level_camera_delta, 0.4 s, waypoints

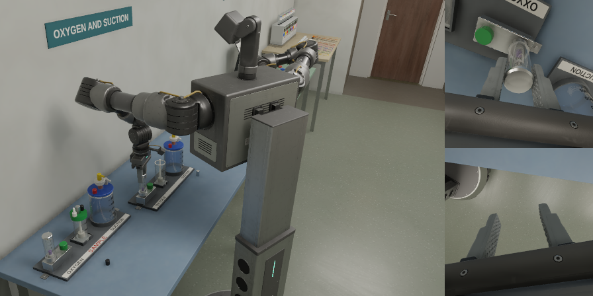R 196 768 1788, 0 100 0, 0 0 100, 52. L -296 916 1459, 0 100 0, -18 0 -98, 33. Base. Camera 1052, 3 46 89, 100 -6 0

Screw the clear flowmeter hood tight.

R499500500 L499500501500501500510 B500500501
